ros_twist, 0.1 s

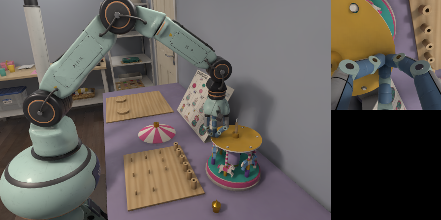R 544 -111 183, 0 0 -100, -64 77 0, 0, tips 0 -8 147, 5 3 146, -6 1 146. Base. Camera 198 -738 616, 22 88 -42, 96 -27 -5

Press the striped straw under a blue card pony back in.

twist: {linear: {x: 0.002, y: 0.000, z: -0.017}, angular: {x: 0.00, y: 0.00, z: 0.00}}
gripper: {position: 0.000}
thumb: {thumb_x: 0.000, thumb_y: 0.000, thumb_z: 0.000}
index: {index_x: 0.000, index_y: 0.000, index_z: 0.000}
middle: {middle_x: 0.000, middle_y: 0.000, middle_z: 0.000}
cmd_vel: {linear: {x: 0.000, y: 0.000}, angular: {z: 0.00}}
